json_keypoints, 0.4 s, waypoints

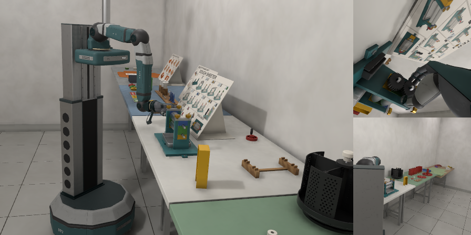R 671 -113 971, 72 -70 0, 68 70 20, 42, tips 15 18 124, 21 75 125, 4 75 125. Base. Camera 1536 -1463 1389, -51 82 -26, 84 54 6
{"arm": {"points": [585.0, -29.8, 971.5, 650.0, -135.1, 965.3, 692.2, -91.6, 977.4], "thumb": [15.4, 18.3, 124.3], "index": [21.4, 75.0, 125.5], "middle": [4.0, 75.4, 125.1]}, "base": [0.0, 0.0, 0.000]}

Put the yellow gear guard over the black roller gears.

{"arm": {"points": [564.6, -14.0, 979.9, 628.0, -122.1, 972.5, 677.2, -69.2, 986.9], "thumb": [15.3, 12.6, 124.3], "index": [21.4, 81.6, 125.5], "middle": [4.0, 81.4, 125.1]}, "base": [-0.2, 0.0, 0.000]}
